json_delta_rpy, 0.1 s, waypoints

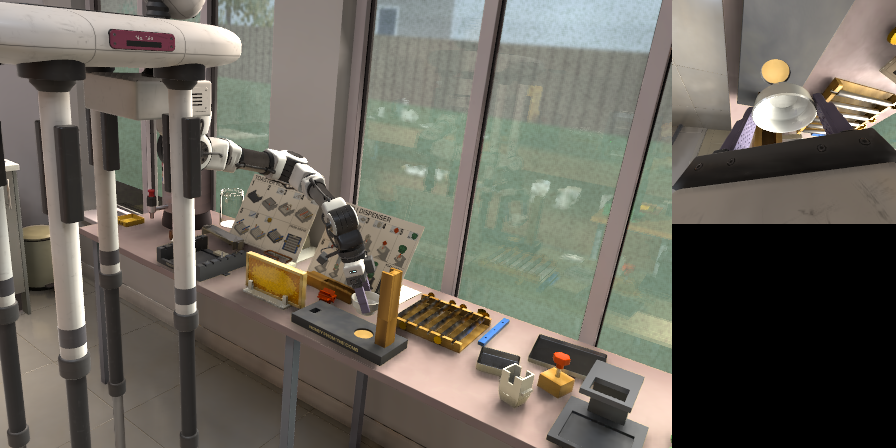R 469 -434 116, 18 -30 -94, 87 50 0, 77. Base. Camera -623 -1099 733, 77 55 -31, 60 -79 8

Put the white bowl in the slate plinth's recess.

{"arm": {"position": {"x": -4.2, "y": -6.7, "z": -31.8}, "rotation": {"roll": 0.0, "pitch": 0.0, "yaw": 2.3}, "grip": 0.65}, "base": {"forward": 0.3, "left": -0.1, "turn_left": 0.0}}
